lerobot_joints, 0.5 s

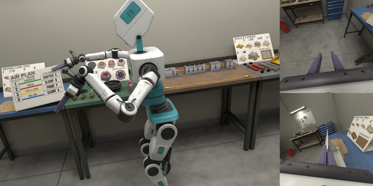R joints 87 58 -84 68 -101 15 37, 780 -428 279, 97 13 -22, 1 -88 -47, 3. L joints 58 56 -29 114 -125 92 36, 576 330 252, 71 0 -70, 0 -100 1, 39. Torso joints 372. Base. Camera 214 1406 733, -7 -92 -39, -99 12 -10
{"right_j1.pos": 86.8, "right_j2.pos": 57.8, "right_j3.pos": -84.4, "right_j4.pos": 67.8, "right_j5.pos": -100.6, "right_j6.pos": 15.1, "right_j7.pos": 37.0, "right_grip.pos": 2, "left_j1.pos": 58.1, "left_j2.pos": 56.2, "left_j3.pos": -29.4, "left_j4.pos": 113.8, "left_j5.pos": -125.4, "left_j6.pos": 91.7, "left_j7.pos": 36.2, "left_grip.pos": 31, "t1.pos": 372.2, "forward.pos": 0.0, "left.pos": 0.0, "turn_left.pos": 0.0}

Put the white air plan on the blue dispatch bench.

{"right_j1.pos": 79.7, "right_j2.pos": 56.6, "right_j3.pos": -85.0, "right_j4.pos": 65.6, "right_j5.pos": -101.6, "right_j6.pos": 7.5, "right_j7.pos": 37.2, "right_grip.pos": 1, "left_j1.pos": 58.4, "left_j2.pos": 55.7, "left_j3.pos": -29.8, "left_j4.pos": 113.4, "left_j5.pos": -125.7, "left_j6.pos": 91.8, "left_j7.pos": 36.1, "left_grip.pos": 31, "t1.pos": 372.1, "forward.pos": -0.3, "left.pos": 0.0, "turn_left.pos": 0.0}
